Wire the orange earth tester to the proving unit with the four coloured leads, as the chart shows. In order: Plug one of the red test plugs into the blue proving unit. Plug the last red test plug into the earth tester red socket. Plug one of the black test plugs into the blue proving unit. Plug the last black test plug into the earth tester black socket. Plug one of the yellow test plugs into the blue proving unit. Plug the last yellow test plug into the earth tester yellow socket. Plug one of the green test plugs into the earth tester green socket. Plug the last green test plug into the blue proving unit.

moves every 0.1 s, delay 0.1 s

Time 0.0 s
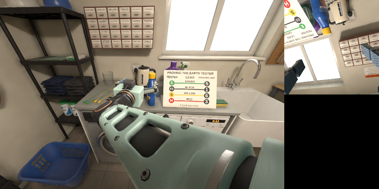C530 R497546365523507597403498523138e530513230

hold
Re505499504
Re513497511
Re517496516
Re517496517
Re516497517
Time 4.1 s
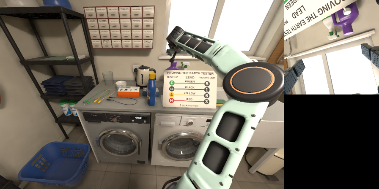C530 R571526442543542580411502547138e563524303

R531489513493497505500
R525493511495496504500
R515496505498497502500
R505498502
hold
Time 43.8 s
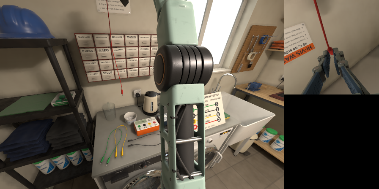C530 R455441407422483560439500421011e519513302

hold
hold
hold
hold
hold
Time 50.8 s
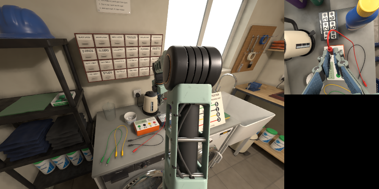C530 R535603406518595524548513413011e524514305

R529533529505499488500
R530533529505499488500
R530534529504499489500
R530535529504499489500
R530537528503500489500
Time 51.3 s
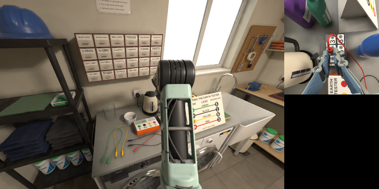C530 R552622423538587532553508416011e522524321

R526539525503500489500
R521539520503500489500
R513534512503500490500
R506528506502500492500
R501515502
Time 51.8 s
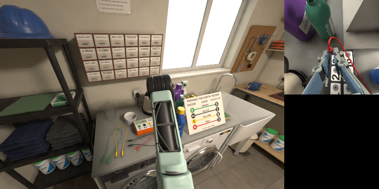C530 R565642434554576535554501416011e515541337

R500505500501500499500
hold
hold
hold
hold
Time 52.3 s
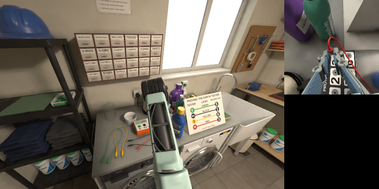C530 R565646435557574537554500416011e511544339

hold
R500502499
R501504499e503500501
R501505498
R501504498
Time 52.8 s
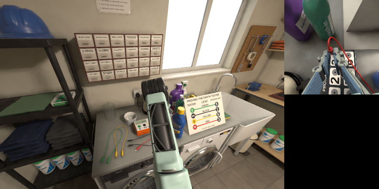C530 R565647435557574537554500416011e512545339

R501504498
R501504498
R501504498
R501504498
R500505499
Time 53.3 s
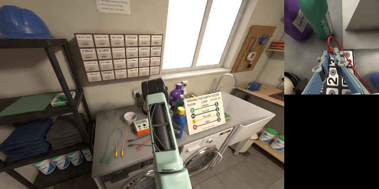C530 R566649434557574537554500416011e512545340

R500505500
R501504501
R502502501
R501502500
R500504500
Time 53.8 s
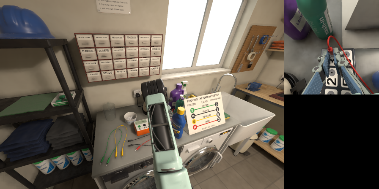C530 R566651434557574537554500416011e511547340

R500506500
R500507500
R500509500
R499509500
R499509499
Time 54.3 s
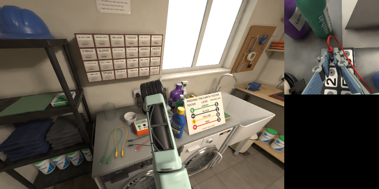C530 R566653434557573537554500416011e511548341

R499511499
R499512499
R499513499
R499513500
R498513499
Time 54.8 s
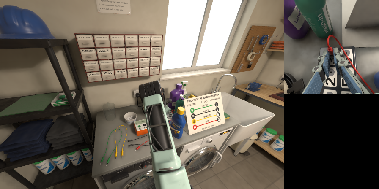C530 R566655434558572537554500416011e509549342

R498514499
R498516499
R500501501499500501500
hold
hold
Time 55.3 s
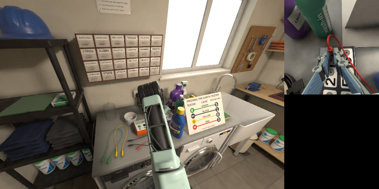C530 R566655434558572538554500416011e508549342

hold
hold
hold
R500500500499500501500
R500499500
hold
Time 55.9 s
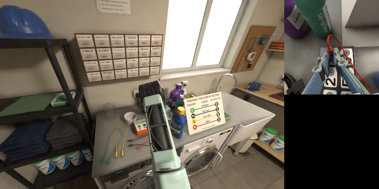C530 R566655434558573537554500416011e510549342

hold
hold
R500499500500500500513
hold
hold
hold
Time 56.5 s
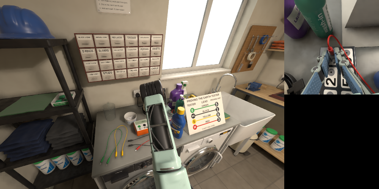C530 R566655434557573537554500416020e510549342

hold
R499500499
R494493496
R487481492499499501500
R480470487498499502500
R475464484497500503500
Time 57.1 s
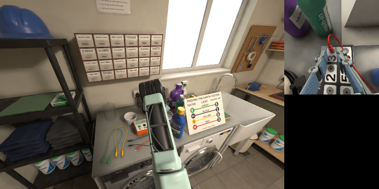C530 R563651432557574536554500416024e509545339

R471467479495499506500
R469476474492497511500
R470486468489496514500
R469494464488496515500
R468501463488497515500
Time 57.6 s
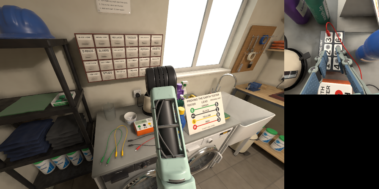C530 R548636419543585530558499419024e515528325

R468506464488497515500
R470509466487497515500
R473510468487496515500
R474511471487496514500
R474512471487497515500
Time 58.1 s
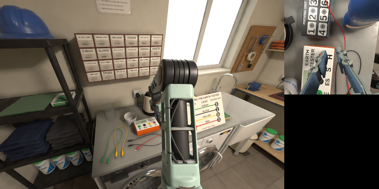C530 R532639399517598511564498423024e524522318

R475513473487497515500e520507507
R476513474487496515500
R476513475486496515500
R476513476487496514500
R478514476487497514500
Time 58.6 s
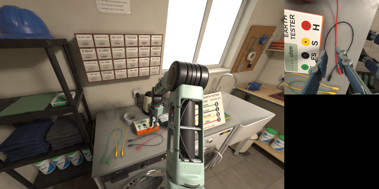C530 R518645385491599488570497429024e532526322

R480514477488497514500
R481512481489497513500
R485509485491498510500
R491506491495499506500
R496503495498499503500
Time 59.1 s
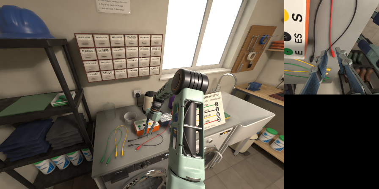C530 R507651373471590467575500433024e539534329

hold
hold
hold
R490510491495501504500
R479520482491502508500
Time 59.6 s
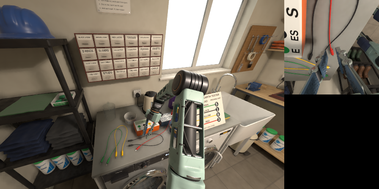C530 R506652372468588464575500434024e540535330

R474528478489502510500
R475530477490502510500
R482528483493501507500
R490521491497501503500
R495511496499500501500
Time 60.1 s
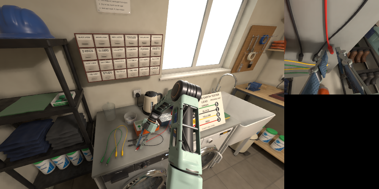C530 R494667361455575451573500432024e543548339

hold
hold
R499502499500500500490
R499502499500500500490
R499502500500500500478
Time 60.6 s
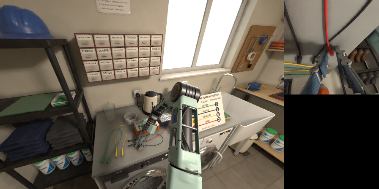C530 R494668361454574451573500432018e543550341

R500501500
hold
hold
hold
hold
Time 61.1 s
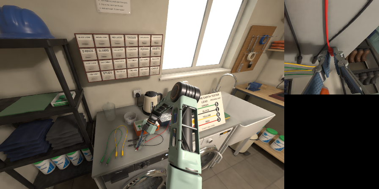C530 R494668361454574451573500432011e543550341

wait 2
R501484501505500497500e500481488
R503469503509500494500
R506466504512499491500
R507472506514498490500
R508476508515498490500
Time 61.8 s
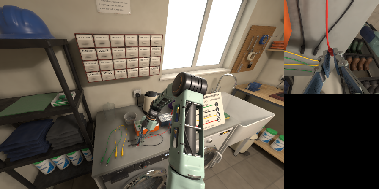C530 R495657362462585462574503433011e541537332

R509477508515498489500
R509478509515499489500
R509478510515499489500
R510479511515499489500
R511480512515498488500
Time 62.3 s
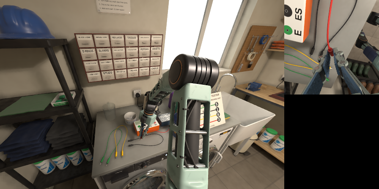C530 R500645367481598489576507436011e531520313

R511482512515499488500
R511483513515499488500
R513483515515499488500
R513485517516499488500
R514488518516499488500
